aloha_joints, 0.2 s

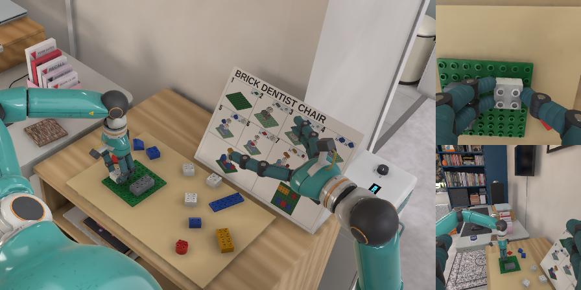R joints 95 49 24 125 100 -86 108, 389 -119 502, 31 95 -7, 95 -31 2, 126, tips 0 -75 146, 12 74 147, -12 74 147. L joints 99 92 -70 108 -83 82 123, 493 345 50, -1 -1 -100, 13 99 -1, 25, tips 0 21 144, 12 -21 146, -12 -21 146. Torso joints 327. Base. Camera -302 -397 1140, 65 36 -67, 55 -83 9
[1.730, 1.602, -1.222, 1.890, -1.457, 1.426, 2.147, 0.20, 0.000, 0.021, 0.144, 0.012, -0.021, 0.146, -0.012, -0.021, 0.146, 1.655, 0.861, 0.414, 2.181, 1.749, -1.506, 1.891, 1.00, 0.000, -0.075, 0.146, 0.012, 0.074, 0.147, -0.012, 0.074, 0.147, 0.327, 0.000, 0.000, 0.000]

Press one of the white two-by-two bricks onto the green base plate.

[1.713, 1.611, -1.222, 1.894, -1.455, 1.397, 2.139, 0.08, 0.000, -0.004, 0.132, 0.012, 0.000, 0.138, -0.012, 0.000, 0.138, 1.654, 0.861, 0.415, 2.181, 1.749, -1.507, 1.890, 1.00, 0.000, -0.075, 0.146, 0.012, 0.074, 0.147, -0.012, 0.074, 0.147, 0.327, 0.000, 0.000, 0.000]
